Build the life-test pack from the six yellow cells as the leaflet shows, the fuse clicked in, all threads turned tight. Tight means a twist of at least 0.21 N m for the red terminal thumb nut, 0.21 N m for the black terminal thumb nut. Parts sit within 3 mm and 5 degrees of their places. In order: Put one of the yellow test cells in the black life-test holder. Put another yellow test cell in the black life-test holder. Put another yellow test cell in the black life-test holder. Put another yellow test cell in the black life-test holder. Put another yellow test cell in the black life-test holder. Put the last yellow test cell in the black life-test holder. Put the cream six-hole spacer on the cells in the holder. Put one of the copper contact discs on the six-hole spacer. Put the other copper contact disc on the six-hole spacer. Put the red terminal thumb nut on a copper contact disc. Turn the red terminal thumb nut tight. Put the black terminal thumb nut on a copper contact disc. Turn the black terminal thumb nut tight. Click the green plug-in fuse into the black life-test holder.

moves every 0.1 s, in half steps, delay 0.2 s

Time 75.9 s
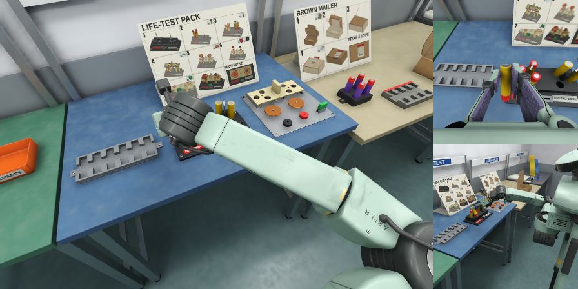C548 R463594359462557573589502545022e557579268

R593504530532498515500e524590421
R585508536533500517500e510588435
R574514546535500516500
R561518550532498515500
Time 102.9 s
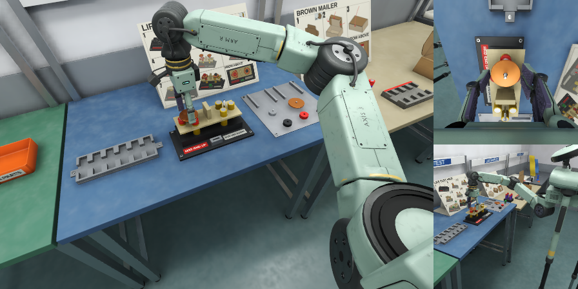C548 R470603377499600499460500592063e557562357

hold
R505484502
R513468505500498500509
R528462511
R546466517500498500500
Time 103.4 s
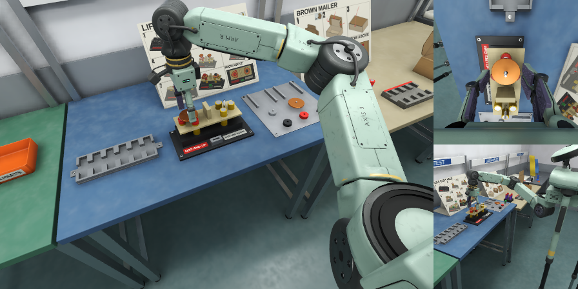C548 R471601378499600499460500592063e557561357

R569478526500498500500
R587488533500496500500
R596496535
R599500538499496498500
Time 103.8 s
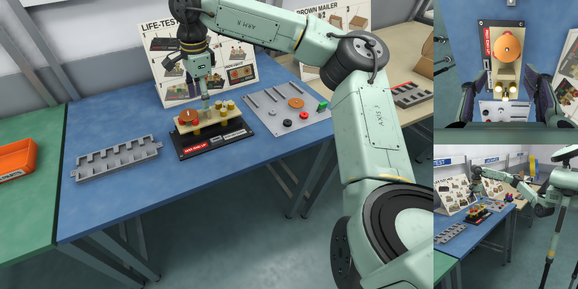C548 R483595382499600500458500591072e564558355

R599500538499496498500e570500479
R598502536500496500500e569488473
R598506536502496499500
R599514538501496497500
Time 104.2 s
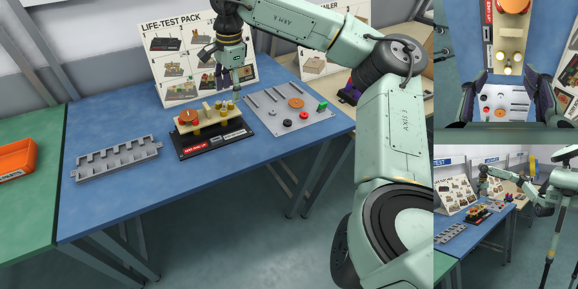C548 R504595390499600499456500590072e580560352

R596524537499496498500
R596530535
R593534534500496500500e551508473
R596540535e548498467
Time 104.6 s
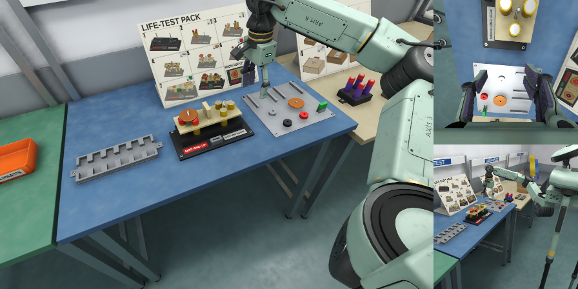C548 R523598397499600500453500588072e594561346

R594540536502496499500e542506473
R591538535502496499500
R587538533499496498500
R581534529
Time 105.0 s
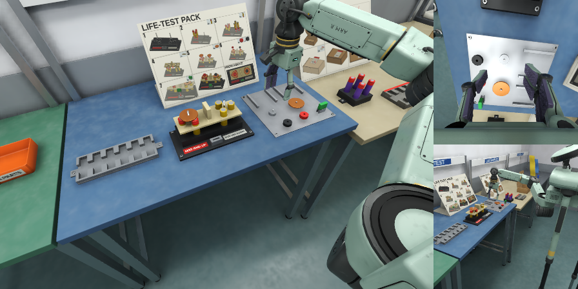C548 R546607405499600500450500587072e604563340

R570530524502498499500
R552522519
R528512511502498499500
R509504505
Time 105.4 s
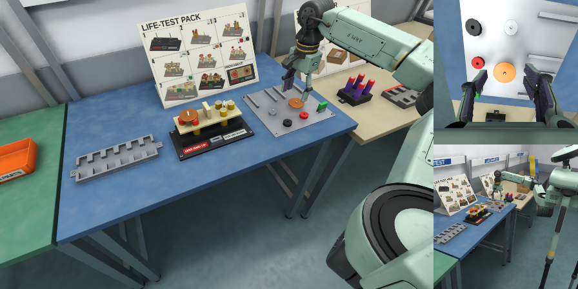C548 R562614411500600500448500586072e610568337

hold
hold
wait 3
R499510498
R499520498
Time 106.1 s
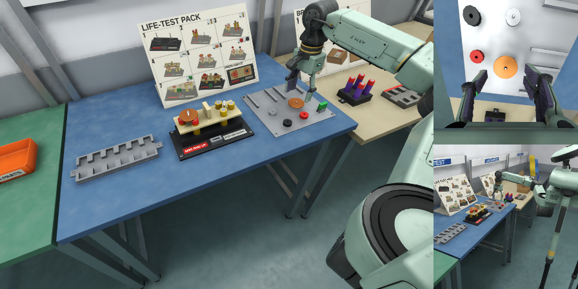C548 R564615412500600500448500585072e611569336

R500528500
R500530500
R500526500
R500518500
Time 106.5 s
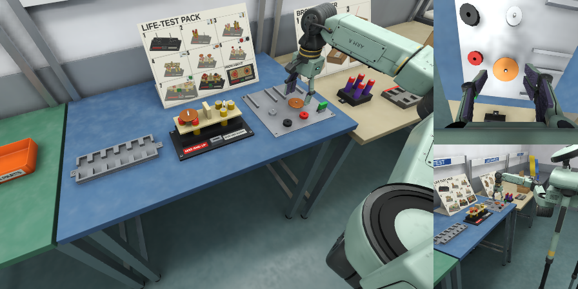C548 R564618412500600500448500585072e612570336

R500510500
hold
hold
R500500500498500501478
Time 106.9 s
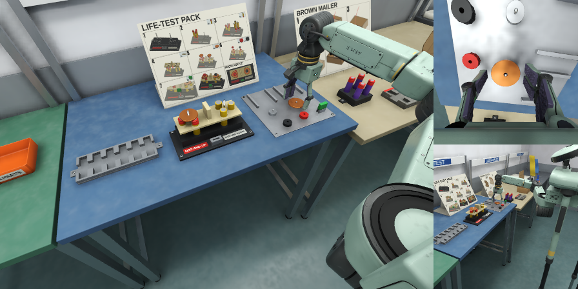C548 R564622412500600500448500585072e613573336

hold
hold
hold
hold
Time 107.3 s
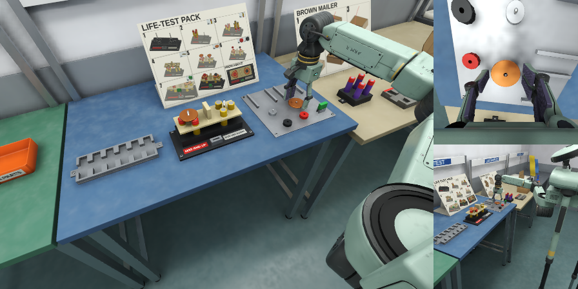C548 R564623412500600499448500585062e612573337

hold
R500500500502500499492
hold
hold
